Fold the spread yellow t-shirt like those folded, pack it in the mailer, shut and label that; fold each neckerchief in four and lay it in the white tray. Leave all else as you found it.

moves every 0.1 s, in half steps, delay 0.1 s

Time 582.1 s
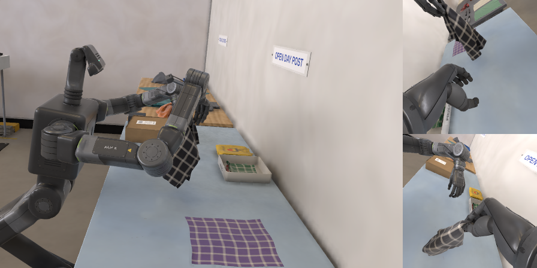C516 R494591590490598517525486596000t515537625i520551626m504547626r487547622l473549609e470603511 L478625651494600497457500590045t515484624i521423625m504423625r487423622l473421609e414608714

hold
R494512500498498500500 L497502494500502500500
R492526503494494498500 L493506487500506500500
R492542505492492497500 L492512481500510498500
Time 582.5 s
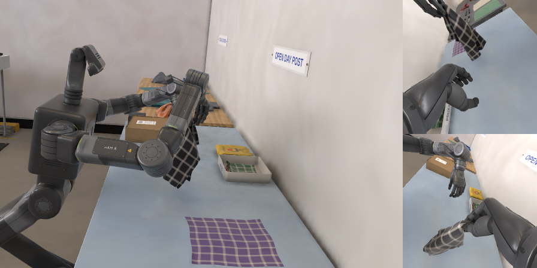C516 R493593590490598516524487596000t515537625i520551626m504547626r487547622l473549609e470603511 L478625651494600497457500590045t515484624i521423625m504423625r487423622l473421609e414608714

R493548507490490497500 L490516479500510498500
R493554507490490497500 L490518479502510498500
R495554510490490495500 L490516479502512498500
R499552508492490495500 L492514479500510498500
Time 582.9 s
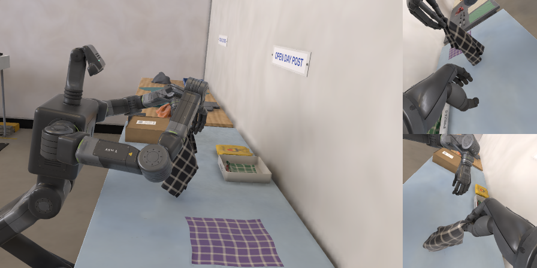C516 R493603592491599509517493598000t515537625i520551626m504547626r487547622l473549609e470607512 L476629647495600498464500593045t515484624i521423625m504423625r487423622l473421609e415609713

R505550506494490498500 L494514481500508498500
R512548505496492498500 L494514481500506498500
R520548504498492498500 L494512481500508498500
R528548504498492496500 L494512481500508498500
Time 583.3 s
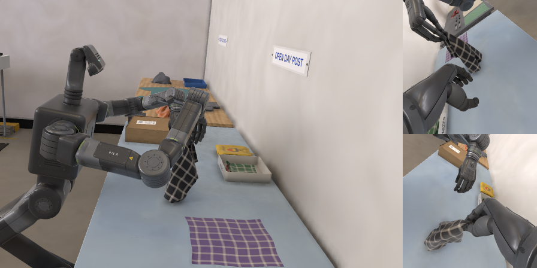C516 R494613593493600504511496599000t515537625i520551626m504547626r487547622l473549609e470612513 L475632644496600498469500595045t515484624i521423625m504423625r487423622l473421609e416611712

R534548505496492496500 L495512484500508498500
R538546505496492496500 L495514484502506498500
R538544505496492498500 L495512484502506498500
R538544505498494498500 L493510483500506498500
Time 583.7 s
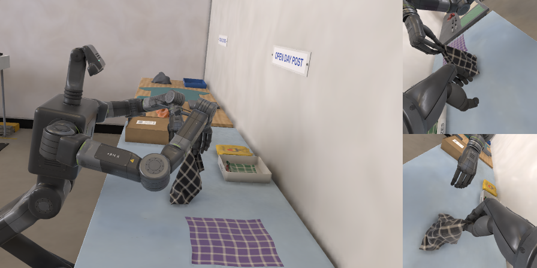C516 R502623595495600502505498600000t515537625i520551626m504547626r487547622l473549609e469616515 L475635641497600499474500597045t515484624i521423625m504423625r487423622l473421609e417612712

R536544503498494498500 L493510483500506498500
R536544503498494496500 L493512485500506498500
R534542503499496494500 L495512484500506498500
R534542503499498494500 L495510486500506498500
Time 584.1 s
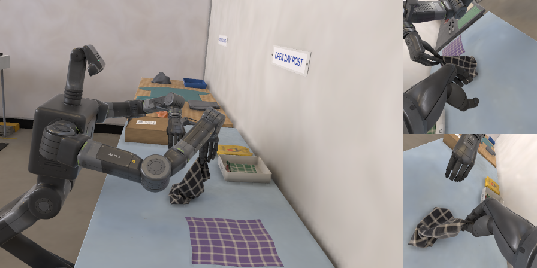C516 R509632596497600500501500600000t515537625i520551626m504547626r487547622l473549609e470619519 L474638638498600500478500598045t515484624i521423625m504423625r487423622l473421609e418613711

R532544503500498494500 L495510484500506498500
R534542503500498494500 L495510486
R534542501500498494500 L495510486500504500500
R536540501 L495508488500504498500
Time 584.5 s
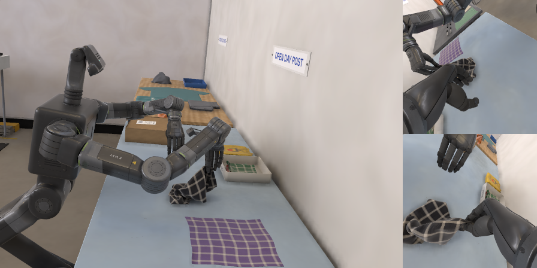C516 R517641597501600500499500600000t515537625i520551626m504547626r487547622l473549609e469621522 L473640635499600500482500598045t515484624i521423625m504423625r487423622l473421609e419615710

R534542501500498496500 L495508486500506498500
R536540501500498494500 L495508486
R534538501500498494500 L495508486500504500500
R530530502 L495506490500504500500
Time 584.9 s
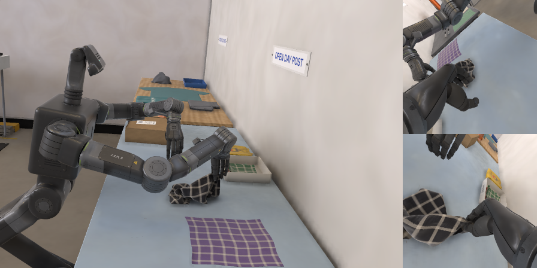C516 R524650598503600500498500600000t515537625i520551626m504547626r487547622l473549609e469623526 L473642633500600500485500599045t515484624i521423625m504423625r487423622l473421609e420616709

R520520500500500496500 L497504492
R510508499
hold
R498498498
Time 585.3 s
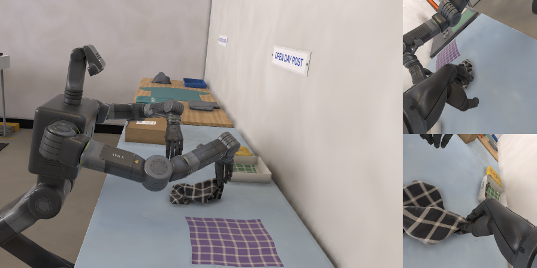C516 R528654598505600500497500600000t515537625i520551626m504547626r487547622l473549609e469623529 L473644632500600500486500599045t515484624i521423625m504423625r487423622l473421609e421617709

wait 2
L501498486500502498500
L502500470500504498500
L506502452502508500500
L509504441502508500500
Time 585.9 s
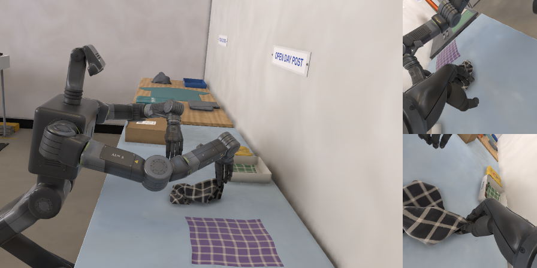C516 R528654598505600500498500600000t515537625i520551626m504547626r487547622l473549609e469623529 L473644629500600499488501599045t515484624i521423625m504423625r487423622l473421609e423617708

L511508437500510500500
L511510439500508500500
L511514443500508500500e541506461
L511516445500508500500e537504463
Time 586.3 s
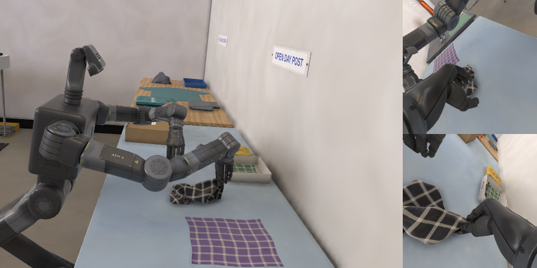C516 R528654598505600500498500600000t515537625i520551626m504547626r487547622l473549609e469623529 L476646618500600500494500600045t515484624i521423625m504423625r487423622l473421609e432619700

L510518447500510498500
L510518447500510498500
L510520447500510500500
L512522449500508500500
